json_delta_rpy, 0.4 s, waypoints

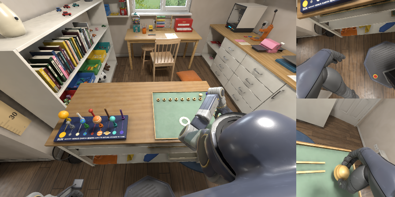R 240 -652 78, 0 -1 -100, -83 -55 1, 34, tips 15 22 124, 24 71 125, 6 71 124, -10 40 60, -21 40 55. L 187 213 136, -52 -9 -85, -84 -14 53, 96, tips 15 12 123, 21 -106 124, 4 -106 125, -13 -107 122, -28 -104 102. Base. Head -26 48. Camera 102 -36 728, 60 -30 -74, -45 -90 0

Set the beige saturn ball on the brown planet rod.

{"right": {"position": {"x": 0.0, "y": 0.0, "z": 6.0}, "grip": 0.20, "thumb": {"thumb_x": 1.3, "thumb_y": 10.3, "thumb_z": -1.8}, "index": {"index_x": -0.1, "index_y": -5.8, "index_z": -0.9}, "middle": {"middle_x": -0.1, "middle_y": -4.9, "middle_z": -1.2}, "ring": {"ring_x": 0.0, "ring_y": 1.0, "ring_z": -3.0}, "little": {"little_x": 0.0, "little_y": 0.7, "little_z": -2.6}}, "left": {"position": {"x": -0.1, "y": 0.3, "z": -0.1}, "rotation": {"roll": -0.1, "pitch": 0.0, "yaw": 0.0}}, "base": {"forward": 0.4, "left": 0.4, "turn_left": 0.0}, "head": {"pan": 0.1, "tilt": -0.1}}
